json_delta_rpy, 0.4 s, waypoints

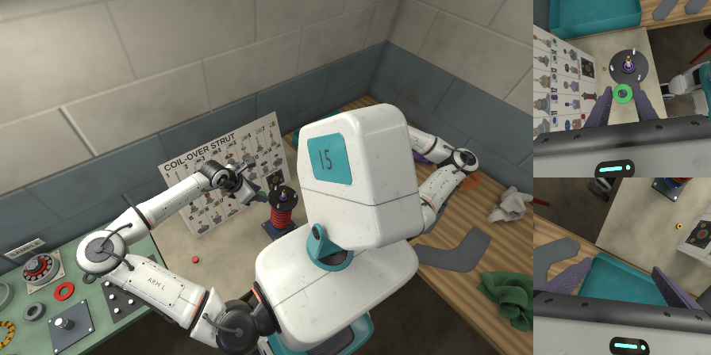R 361 -393 1028, 0 0 -100, 91 42 0, 128. L 393 -10 1077, 4 -57 -82, -100 -8 0, 41. Base. Camera -60 246 1856, 52 -31 -80, -50 -87 2

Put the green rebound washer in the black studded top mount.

{"right": {"position": {"x": 0.0, "y": -0.2, "z": -0.2}}, "left": {"position": {"x": -16.7, "y": -44.7, "z": 19.7}, "rotation": {"roll": -0.4, "pitch": 0.1, "yaw": -5.0}, "grip": 0.23}}
